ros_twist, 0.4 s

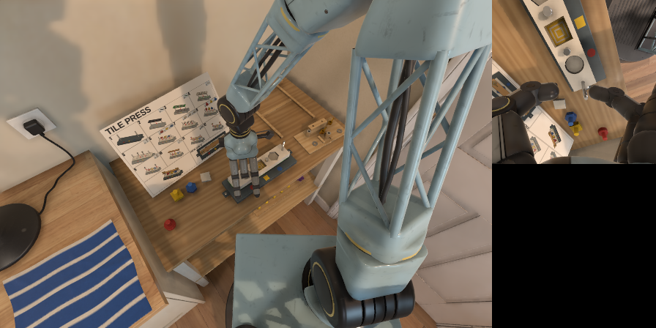R 444 229 930, -2 -1 -100, -98 -18 2, 43, tips 0 -34 158, 30 125 157, 0 32 160, -30 118 163. Base. Head 1 59. Camera 7 203 1646, 52 1 -85, 2 -100 0

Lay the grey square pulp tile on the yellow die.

twist: {linear: {x: 0.018, y: 0.209, z: -0.089}, angular: {x: 0.01, y: 0.01, z: 0.19}}
gripper: {position: 0.042}
thumb: {thumb_x: 0.000, thumb_y: 0.000, thumb_z: 0.000}
index: {index_x: 0.000, index_y: 0.000, index_z: 0.000}
middle: {middle_x: 0.000, middle_y: 0.000, middle_z: 0.000}
ring: {ring_x: 0.000, ring_y: -0.003, ring_z: 0.003}
cmd_vel: {linear: {x: 0.000, y: 0.000}, angular: {z: 0.000}}
head: {pan: 0.00, tilt: 0.00}
